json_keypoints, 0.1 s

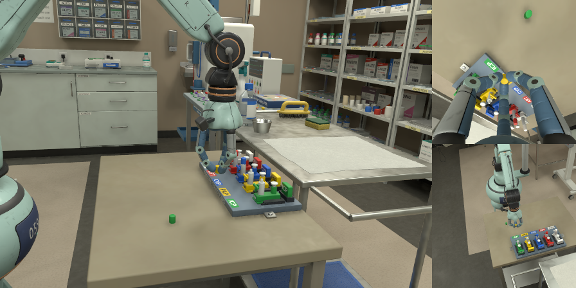R 475 -33 103, -1 0 -100, -33 95 0, 8, tips 0 -11 147, 11 6 147, -11 6 146. Base. Camera 262 -757 374, 26 92 -28, 96 -26 4
{"arm": {"points": [476.0, -33.6, 222.8, 480.0, -46.7, 102.8, 470.8, -19.9, 102.9], "thumb": [0.0, -11.1, 146.7], "index": [11.0, 6.3, 146.7], "middle": [-11.0, 6.4, 146.3]}, "base": [0.0, 0.0, 0.000]}

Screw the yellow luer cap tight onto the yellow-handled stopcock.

{"arm": {"points": [514.4, -13.9, 222.6, 520.3, -21.6, 102.6, 507.2, -6.4, 102.6], "thumb": [0.0, -0.4, 141.0], "index": [-3.0, -2.1, 138.2], "middle": [2.3, -1.0, 138.5]}, "base": [0.1, 0.0, 0.000]}
